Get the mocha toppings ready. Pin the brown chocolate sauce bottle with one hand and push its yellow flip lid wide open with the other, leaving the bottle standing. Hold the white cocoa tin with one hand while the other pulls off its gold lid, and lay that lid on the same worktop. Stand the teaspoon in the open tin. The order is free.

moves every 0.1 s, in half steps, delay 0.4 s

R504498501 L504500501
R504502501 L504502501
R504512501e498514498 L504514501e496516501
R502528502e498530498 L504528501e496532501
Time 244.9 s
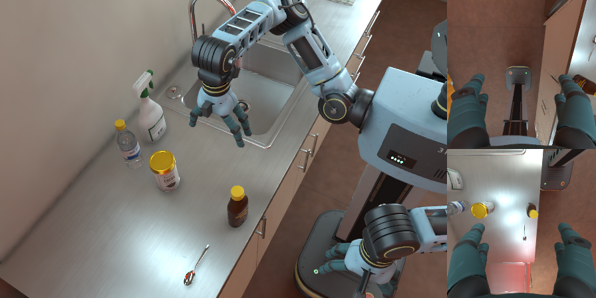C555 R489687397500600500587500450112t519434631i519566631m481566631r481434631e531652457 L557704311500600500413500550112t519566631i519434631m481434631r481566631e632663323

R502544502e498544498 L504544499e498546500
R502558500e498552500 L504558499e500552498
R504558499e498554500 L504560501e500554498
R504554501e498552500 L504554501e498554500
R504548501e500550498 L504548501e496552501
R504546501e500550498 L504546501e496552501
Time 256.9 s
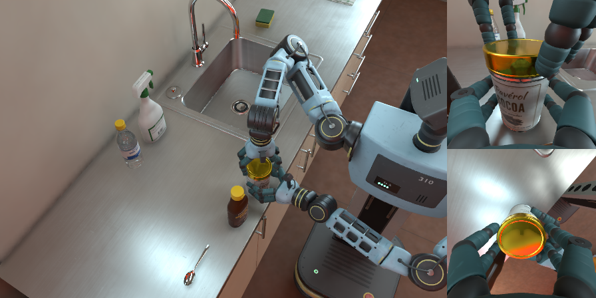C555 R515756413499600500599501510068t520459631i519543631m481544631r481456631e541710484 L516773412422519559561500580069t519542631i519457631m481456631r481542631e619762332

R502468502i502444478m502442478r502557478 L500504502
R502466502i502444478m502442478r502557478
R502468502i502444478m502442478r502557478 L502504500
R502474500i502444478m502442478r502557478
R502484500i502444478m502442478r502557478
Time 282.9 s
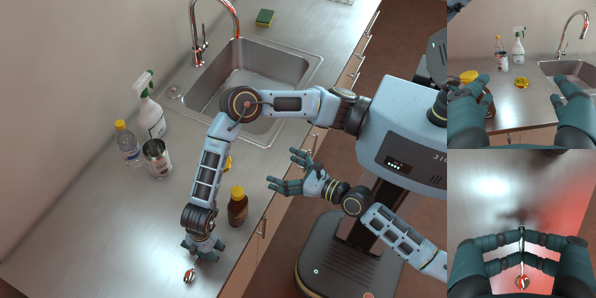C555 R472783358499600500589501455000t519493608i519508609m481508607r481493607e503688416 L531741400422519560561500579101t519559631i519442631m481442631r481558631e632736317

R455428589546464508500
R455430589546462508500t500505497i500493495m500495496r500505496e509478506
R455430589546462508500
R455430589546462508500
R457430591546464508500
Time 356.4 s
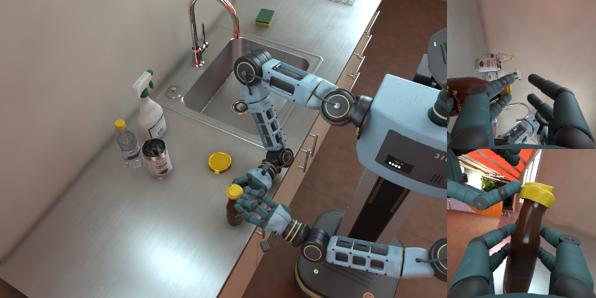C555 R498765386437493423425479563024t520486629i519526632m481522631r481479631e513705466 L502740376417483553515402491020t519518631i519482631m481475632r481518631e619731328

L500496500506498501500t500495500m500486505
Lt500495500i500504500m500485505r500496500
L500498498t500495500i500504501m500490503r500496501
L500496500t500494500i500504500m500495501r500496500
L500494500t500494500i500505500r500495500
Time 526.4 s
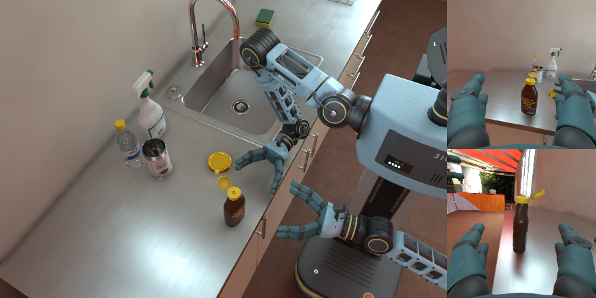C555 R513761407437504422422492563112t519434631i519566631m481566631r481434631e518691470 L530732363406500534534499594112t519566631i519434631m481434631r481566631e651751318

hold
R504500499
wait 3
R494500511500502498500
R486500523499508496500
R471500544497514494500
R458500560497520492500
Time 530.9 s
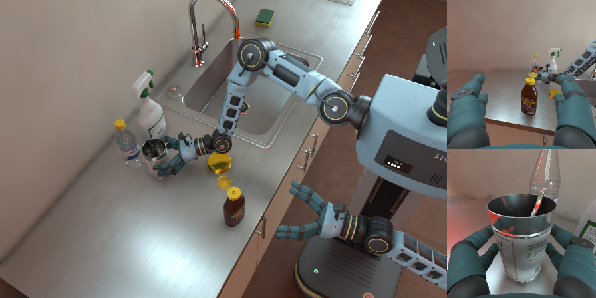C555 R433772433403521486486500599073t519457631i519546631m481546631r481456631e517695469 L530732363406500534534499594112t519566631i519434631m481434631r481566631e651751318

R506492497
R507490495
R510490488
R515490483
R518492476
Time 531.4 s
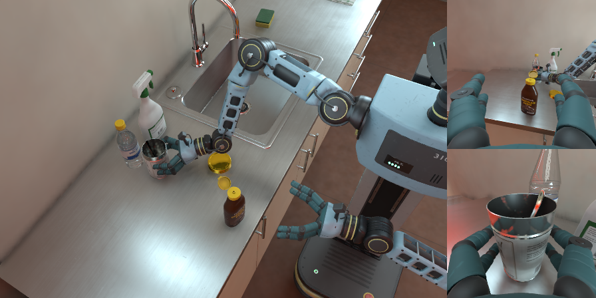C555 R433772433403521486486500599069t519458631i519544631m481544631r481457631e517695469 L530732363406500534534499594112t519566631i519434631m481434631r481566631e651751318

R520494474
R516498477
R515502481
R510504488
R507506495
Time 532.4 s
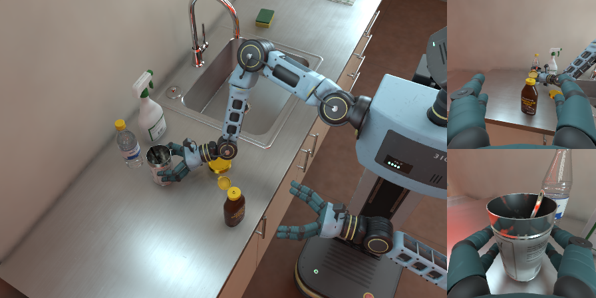C555 R438771426403521486486500599069t519458631i519544631m481544631r481457631e516696469 L530732363406500534534499594112t519566631i519434631m481434631r481566631e651751318

Rt500498500i500502500m500502500r500498500
Rt500496500i500504500m500504500r500496500
Rt500489500i500510500m500510500r500490500
Rt500475499i500522499m500522499r500478499
Rt500480500i500518500m500518500r500481500
R502500500t500489500m500511500
Ri500503500m500503500r500496500
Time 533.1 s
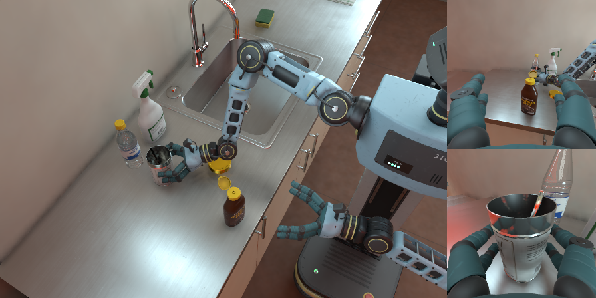C555 R438772426403521486486500599075t519455631i519547631m481547631r481455631e516696469 L530732363406500534534499594112t519566631i519434631m481434631r481566631e651751318

Rt500501500
hold
hold
hold
hold
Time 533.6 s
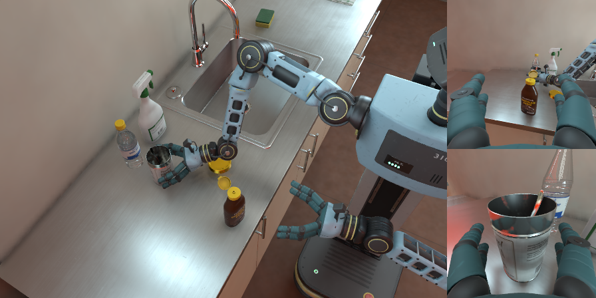C555 R438772426403521486486500599112t519433631i519567631m481566631r481434631e516696468 L530732363406500534534499594112t519566631i519434631m481434631r481566631e651751318

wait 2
R507496503
R515494503
R527492505
R541490505
R554486507
R567482511
R573478511
R577474513e528470519
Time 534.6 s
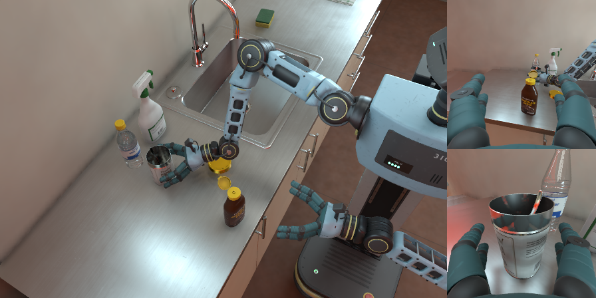C555 R440771427403521486486500599112t519434631i519567631m481566631r481434631e516695469 L530732363406500534534499594112t519566631i519434631m481434631r481566631e651751318

R569472510
R554478509
R536486506
R519494503
hold
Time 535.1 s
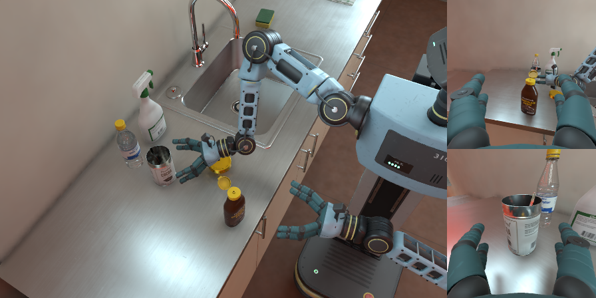C555 R454768428403521486485500599112t519434631i519567631m481566631r481434631e521689472 L530732363406500534534499594112t519566631i519434631m481434631r481566631e651751318

hold
hold
hold
hold
hold
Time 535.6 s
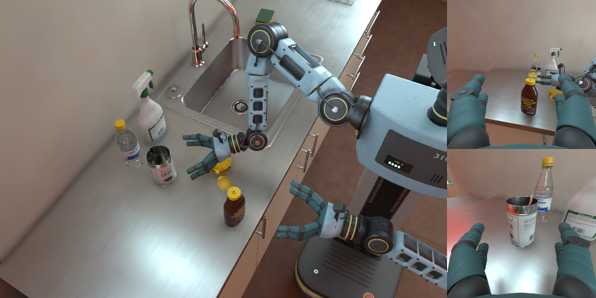C555 R461765430403521486485500599112t519434631i519567631m481566631r481434631e524686474 L530732363406500534534499594112t519566631i519434631m481434631r481566631e651751318

hold
hold
hold
hold
hold
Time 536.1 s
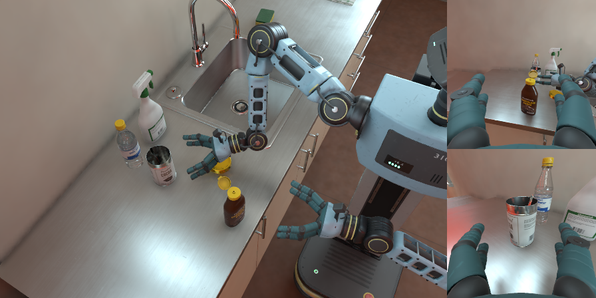C555 R461765430403521486486500599112t519434631i519567631m481566631r481434631e524686474 L530732363406500534534499594112t519566631i519434631m481434631r481566631e651751318

hold
hold
hold
hold
hold
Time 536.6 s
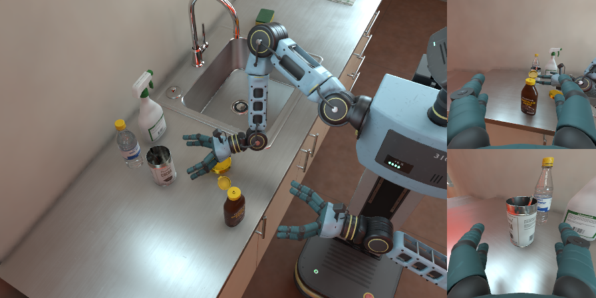C555 R461765430403521486486500599112t519434631i519567631m481566631r481434631e523686474 L530732363406500534534499594112t519566631i519434631m481434631r481566631e651751318

done
